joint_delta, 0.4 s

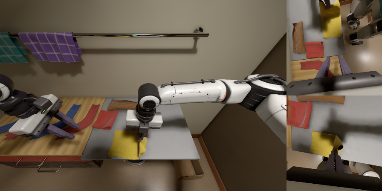R joints 87 17 -94 109 86 -80 92, 359 14 857, 0 11 -99, -1 -99 -11, 3. L joints 65 84 -60 128 96 -83 -46, 354 300 917, 9 -21 -97, -100 -2 -9, 35. Torso joints 328. Base. Head 0 42. Camera 153 0 1303, 74 0 -67, 0 -100 0

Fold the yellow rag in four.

R489444506453489509515502 L501522507492517497473500 B500500500
